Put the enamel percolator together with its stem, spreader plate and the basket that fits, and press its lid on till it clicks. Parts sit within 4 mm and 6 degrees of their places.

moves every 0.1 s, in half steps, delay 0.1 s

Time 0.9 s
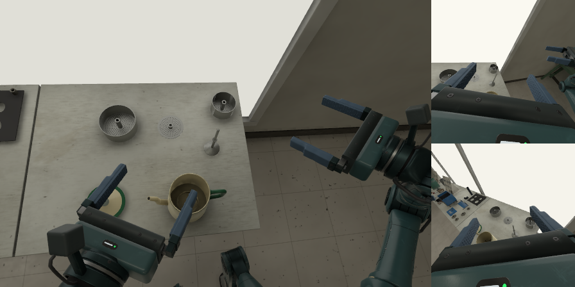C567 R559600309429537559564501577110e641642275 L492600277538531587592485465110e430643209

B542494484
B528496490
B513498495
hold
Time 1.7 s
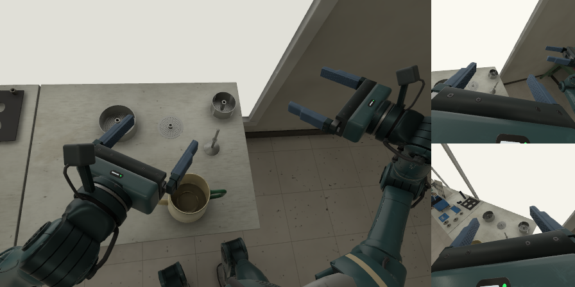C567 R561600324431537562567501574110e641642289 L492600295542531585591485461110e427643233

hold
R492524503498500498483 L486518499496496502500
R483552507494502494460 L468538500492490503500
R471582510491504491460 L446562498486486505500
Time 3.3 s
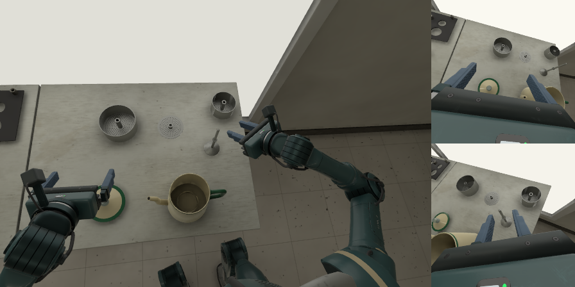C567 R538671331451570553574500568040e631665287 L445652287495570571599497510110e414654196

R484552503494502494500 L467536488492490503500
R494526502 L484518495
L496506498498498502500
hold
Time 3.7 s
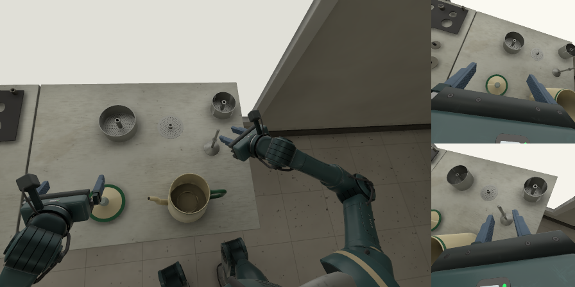C567 R536680332455573551575500567040e627670287 L439658285489573568599500516110e413654190

hold
hold
hold
R486514505498502500497
R473528510
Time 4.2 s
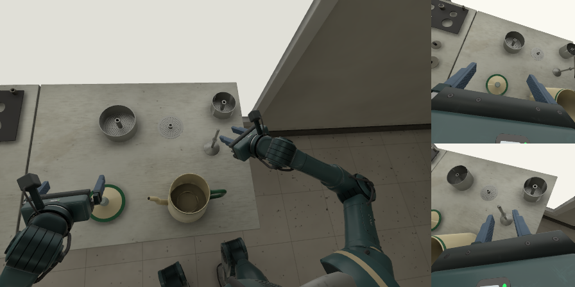C567 R536680332455573551575500567039e627670287 L440658285489573567599500516110e413654191

R469538518500500500493
R474538522500500500487
R478536523
R481530519
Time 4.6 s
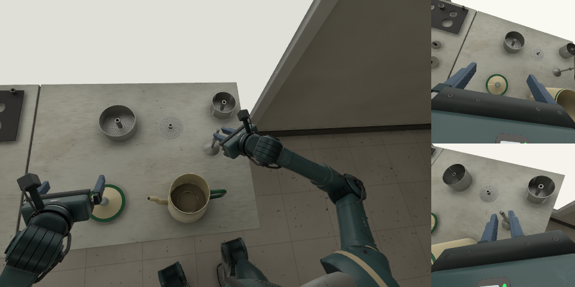C567 R530688336455574551575500566024e622673287 L440658285489573567599500516110e413654191

R487516511
R496506504
hold
R502500500500500500476
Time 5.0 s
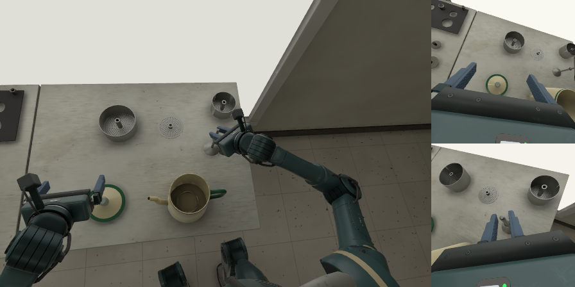C567 R528691338455574551575500566024e620674287 L440658285489573567599500516110e413654191

hold
hold
hold
hold
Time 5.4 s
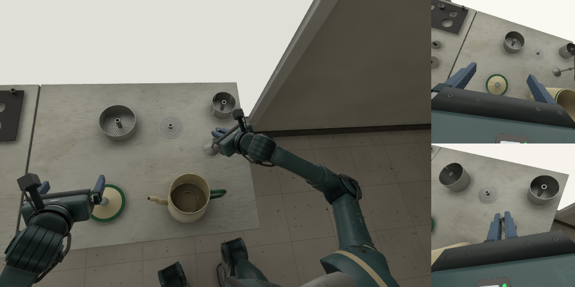C567 R528691338455574551575500566008e620674287 L440658285489573567599500516110e413654191

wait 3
R500478500
R498452498
R497422492500498500500
R497406488500496500500
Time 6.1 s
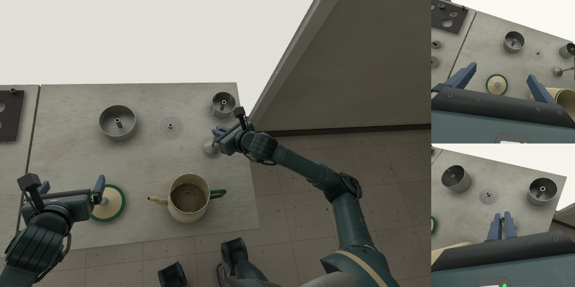C567 R528687338455574551575500566008e619673288 L440658285489573567599500516110e413654191

R497396486
R495394486500496500500
R495392482500496500500
R495396480502494500500
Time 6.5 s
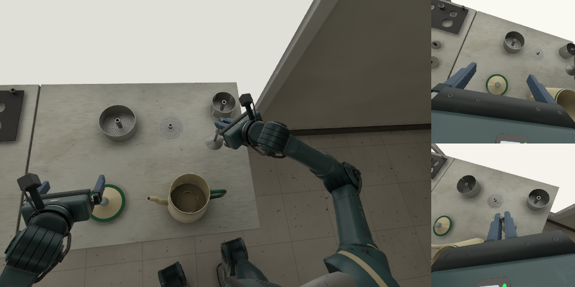C567 R527666335454574549573500568008e615664295 L440658285489573567599500516110e413654191

R492396471502492500500
R489406459500490500500
R481436432500484500500
R474472410500476500500e489472509
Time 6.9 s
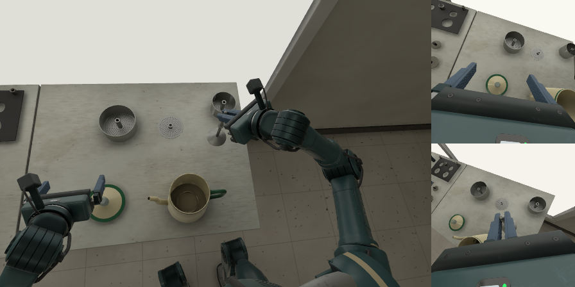C567 R525644329451573547569500572008e608653300 L440658285489573567599500516110e413654191

R472494394500472500500e494480506
R475500394500472498500e494478506
R477504398500474500500e496478506
R478504408498476500500
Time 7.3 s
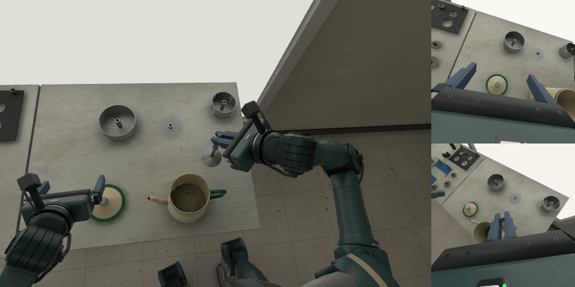C567 R520640308444573538555500583008e606649302 L440658285489573567599500516110e413654191

R485502429498482500500
R489500451500488500500
R496500476500494500500
hold
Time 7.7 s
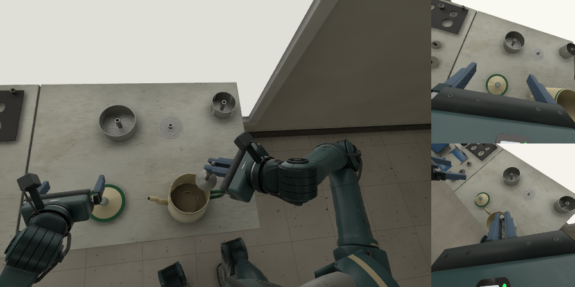C567 R516641293439573530544500590008e603646303 L439658285489573567599500516110e413654191

hold
hold
R481506489
R462516477
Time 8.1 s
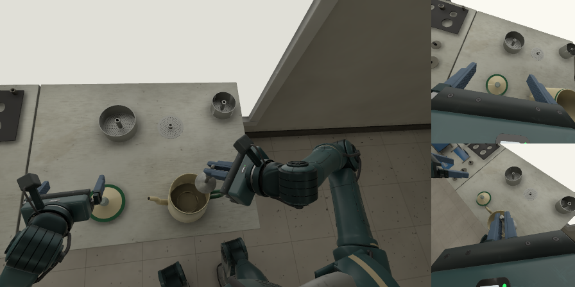C567 R516641292439573529543500590008e602646303 L440658285489573567599500516110e413654191

R450540470 L498500500
R452566471
R471590480
R489604491500498502500
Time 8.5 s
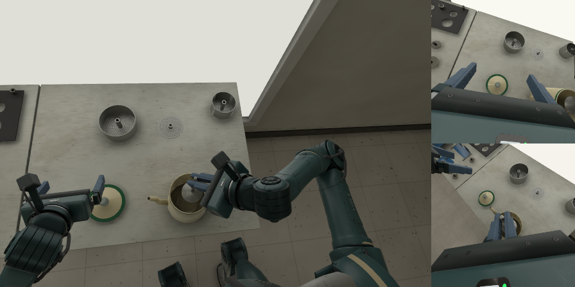C567 R506651286439574530543500590008e594649303 L439658285489573567599500516110e413654191

R500608500
R500606500
R500600498498500500500
R500588498
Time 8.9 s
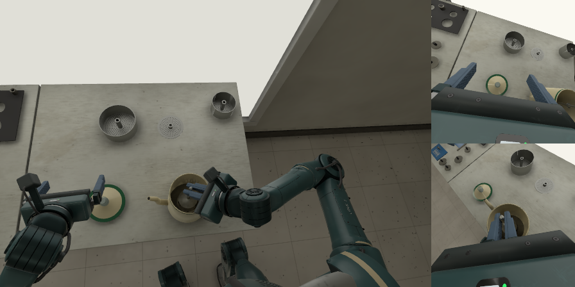C567 R506674286438573529543500590008e601663298 L439658285489573567599500516110e413654191

R500566500
R500548500
R500532500
R500524500
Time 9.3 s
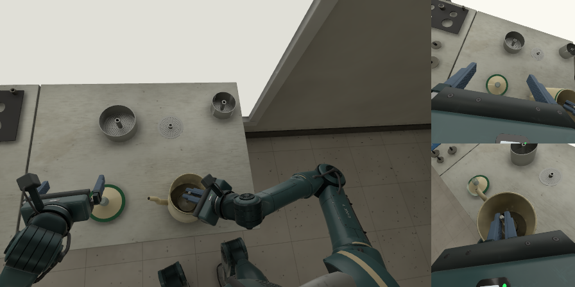C567 R506687286439573529543500590008e606671293 L439658285489573567599500516110e413654191

R500514500
hold
R500502500
hold
R500502500498500500514
hold
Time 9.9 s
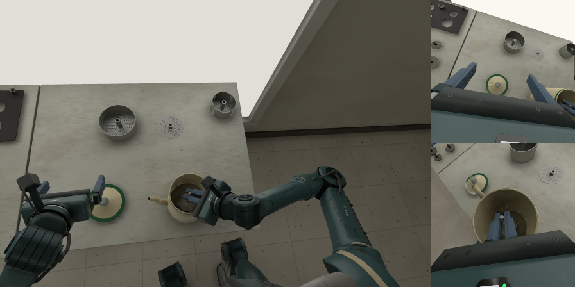C567 R506689286439573529543499590008e607672292 L439658285489573567599500516110e413654191

hold
hold
R500498500
hold
hold
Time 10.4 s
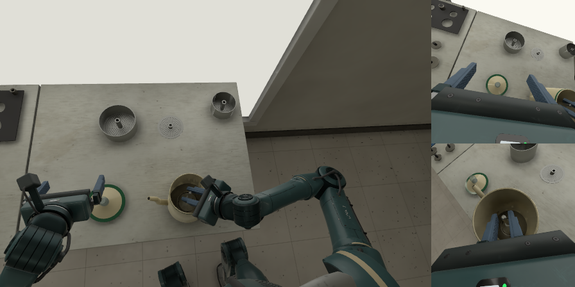C567 R506689286439574529543500590022e607672292 L439658285489573567599500516110e413654191

hold
R510478495
R523456492
R536430495502502500500
R543420509500504500500
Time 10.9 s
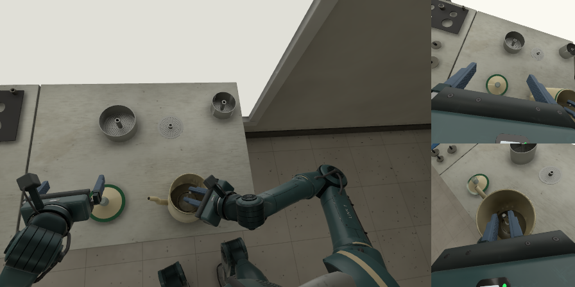C567 R508685285439574529543500590022e608670293 L439658285489573567599500516110e413654191

R539430549500510498500
R528454586500516498509
R526476608498518498500
R534490611498520498512
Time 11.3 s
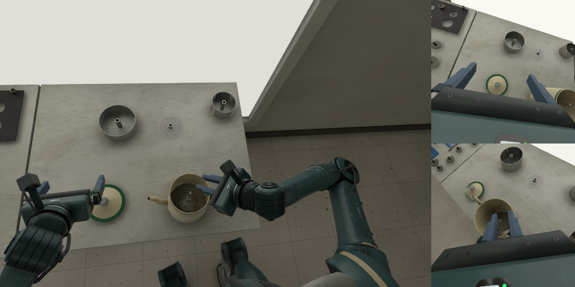C567 R515671294441574533549500587024e613662296 L439658285489573567599500516110e413654191

R540496615500522498500
R540498613500522498500e536480495
R538500613498520498500
R538500613498522498500
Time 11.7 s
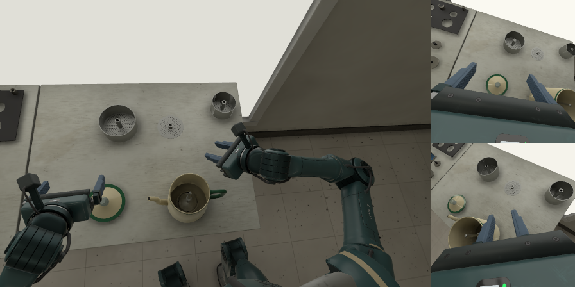C567 R523670317447575540561500579036e621658295 L439658285489573567599500516110e413654191

R536500613500522500500
R536500613500522500500
R538502613500520498500
R536510611500520498500
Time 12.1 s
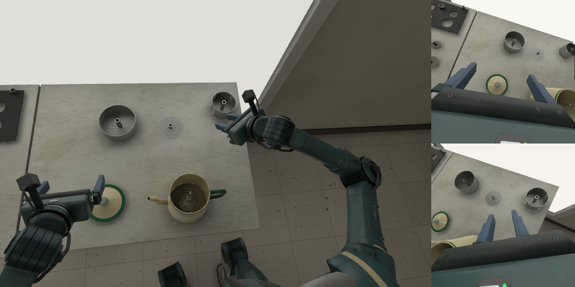C567 R531670340455576547572501569036e623656295 L439658285489573567599500516110e413654191

R533534599500518498500
R528562586500516498500
R523588570500514500500
R518600557500512500500
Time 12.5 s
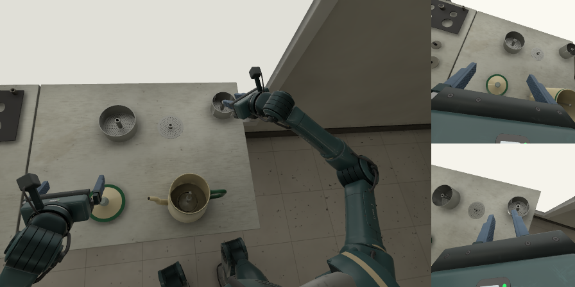C567 R538676361462577552581500559036e621656296 L439658285489573567599500516110e413654191

R515600545500510500500
R511592537500508500500
R508574525
R505552516500502500500
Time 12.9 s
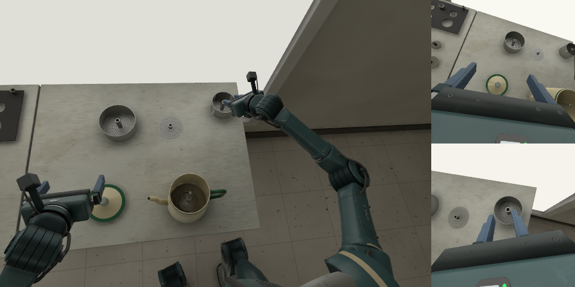C567 R542696372466577554585500553036e618663294 L439658285489573567599500516110e413654191

R503528508
hold
hold
hold
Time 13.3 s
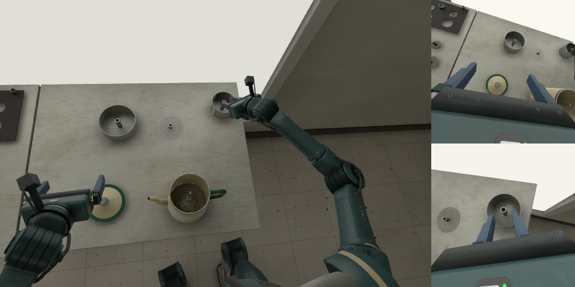C567 R543703374467577554585500552036e617665294 L439658285489573567599500516110e413654191

hold
R495518508
R491536515
R486548521
R484544525500502498497
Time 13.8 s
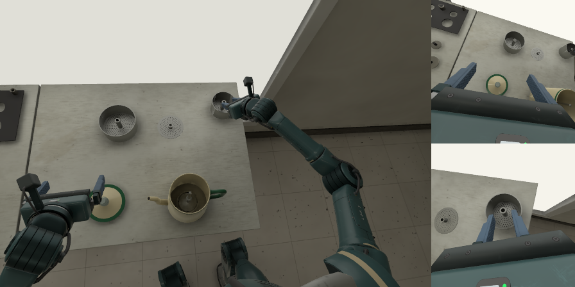C567 R542707375467577554585500552036e615666294 L439658285489573567599500516110e413654191

R482538525
R484530523500500500500
R493518516
hold
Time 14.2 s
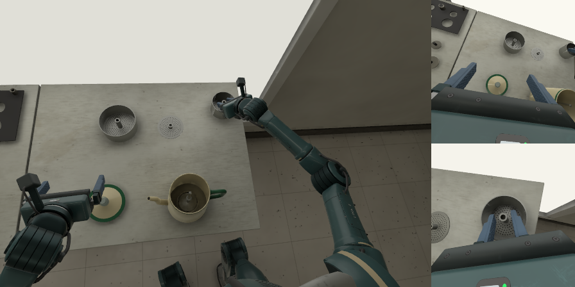C567 R539715380467577554586500552033e608668295 L439658285489573567599500516110e413654191

hold
R500500498500500500467
hold
hold
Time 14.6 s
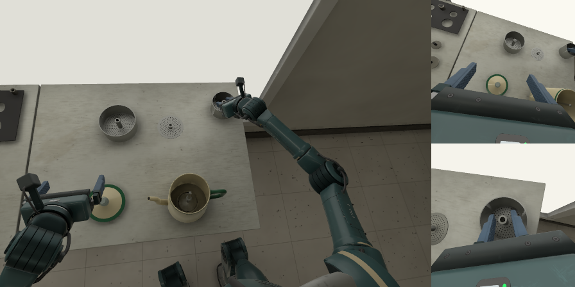C567 R539716381467577554586500552030e607668295 L439658285489573567599500516110e413654191

hold
hold
hold
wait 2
R499478492500498500500
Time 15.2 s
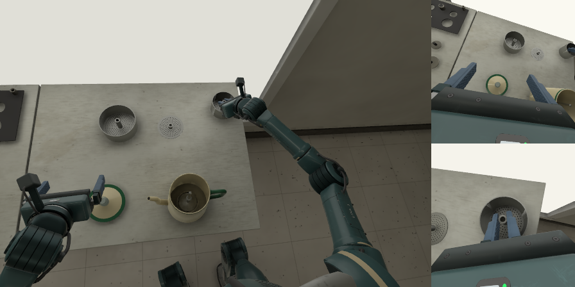C567 R539716381467577554586500552016e607668295 L439658285489573567599500516110e413654191

R496454478500496500500
R490438447500488500500
R486438417500482500500
R485442399500478500500
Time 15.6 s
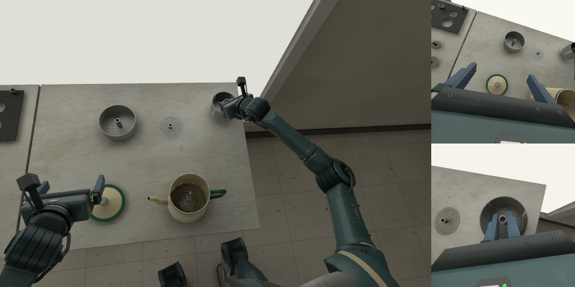C567 R538707373464577552582500557016e611667295 L439658285489573567599500516110e413654191

R486444393500478500500
R486444393500478500500
R486444393498478500500
R485444395498478500500
